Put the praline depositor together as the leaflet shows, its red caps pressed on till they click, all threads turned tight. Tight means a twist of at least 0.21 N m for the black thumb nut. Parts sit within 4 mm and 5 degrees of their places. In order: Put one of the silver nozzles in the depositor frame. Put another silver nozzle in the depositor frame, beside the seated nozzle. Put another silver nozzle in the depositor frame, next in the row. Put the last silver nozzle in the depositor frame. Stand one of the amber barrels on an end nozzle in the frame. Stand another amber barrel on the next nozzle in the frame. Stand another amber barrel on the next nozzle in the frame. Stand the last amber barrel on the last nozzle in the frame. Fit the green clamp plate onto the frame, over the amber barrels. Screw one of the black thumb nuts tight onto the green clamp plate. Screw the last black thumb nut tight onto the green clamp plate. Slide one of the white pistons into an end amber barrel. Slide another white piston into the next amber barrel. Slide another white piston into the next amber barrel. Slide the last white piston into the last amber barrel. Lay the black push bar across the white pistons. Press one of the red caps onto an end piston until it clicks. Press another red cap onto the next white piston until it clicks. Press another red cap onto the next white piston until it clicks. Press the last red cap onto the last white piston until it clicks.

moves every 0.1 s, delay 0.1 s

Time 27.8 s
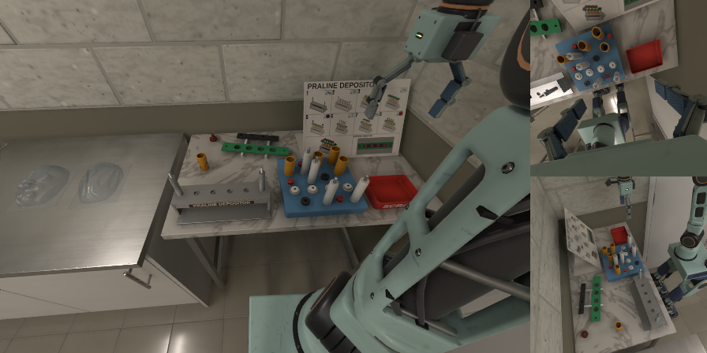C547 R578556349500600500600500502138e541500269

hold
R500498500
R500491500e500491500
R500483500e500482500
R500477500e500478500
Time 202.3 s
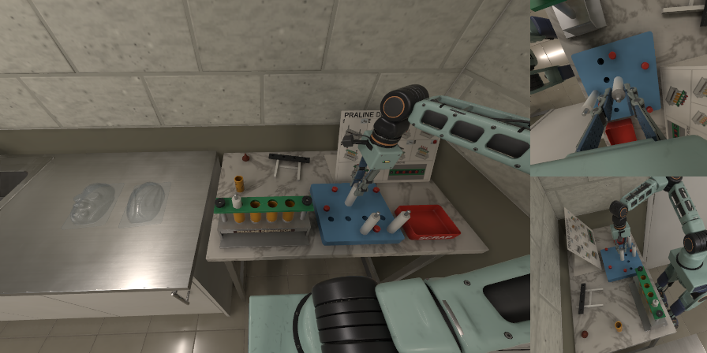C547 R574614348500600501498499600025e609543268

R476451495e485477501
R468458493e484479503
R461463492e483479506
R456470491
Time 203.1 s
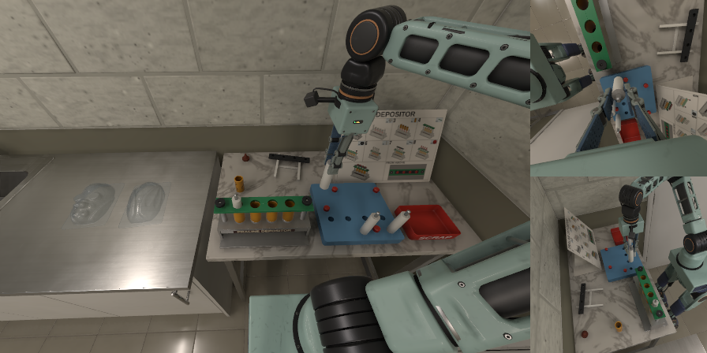C547 R538586341501600500498500600025e593524273

R447493489
R446494489
R446496489
R447499489
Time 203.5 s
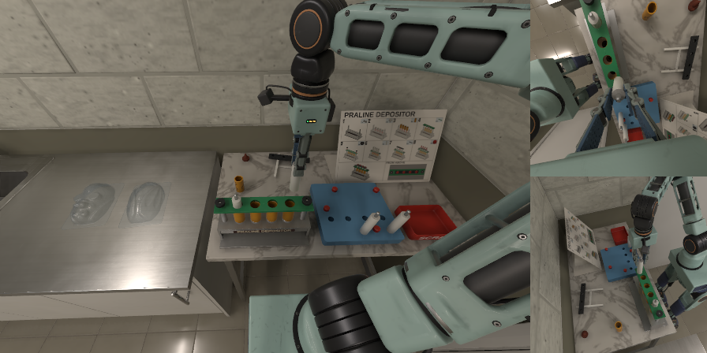C547 R515583336501600500498500600025e581516279

R448502489
R453507491
R464514493
R478518496
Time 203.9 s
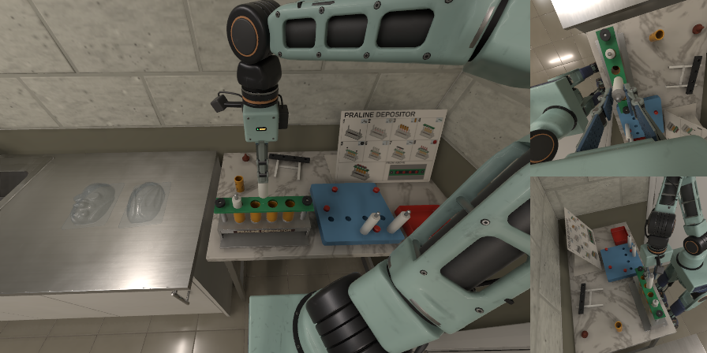C547 R495586332501600500498500600025e567510284

R491518499
R498513500
R501506500
hold
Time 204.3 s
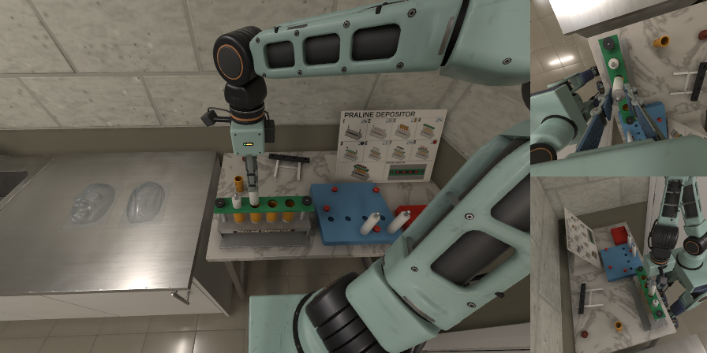C547 R492592332500600500498500600025e565509285

hold
hold
R500502501
R500506501500501500500
R500513500
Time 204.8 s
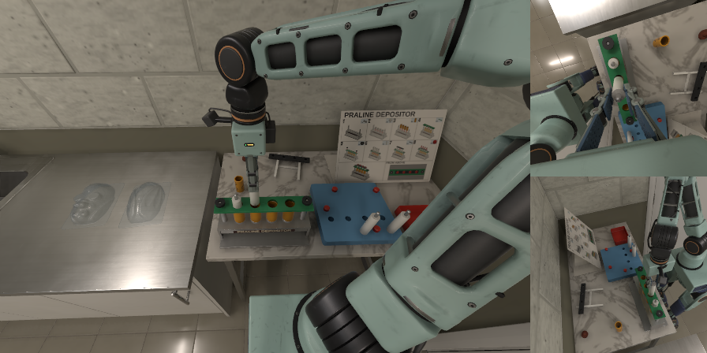C547 R492592332500600500498500600025e565509285

R500519500
R500523500
R500525500
R500525500
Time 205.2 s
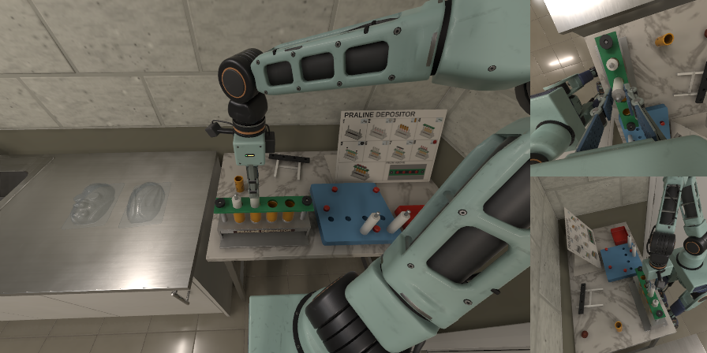C547 R492601332500600500499500600025e564509287

R500523500
R500518500
R500513500
hold
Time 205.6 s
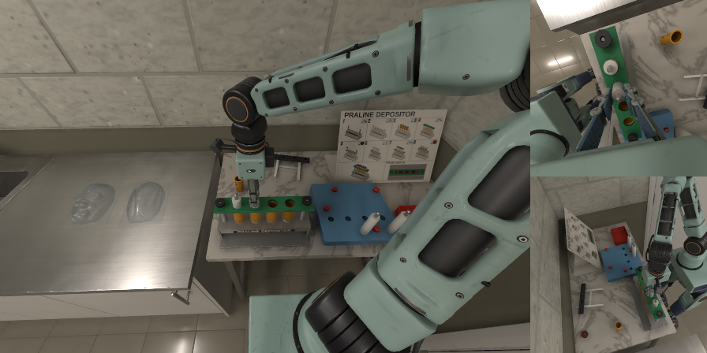C547 R492611332500600500498500600025e562510289

R500501500
R500500500
hold
R500500500500500500514
hold
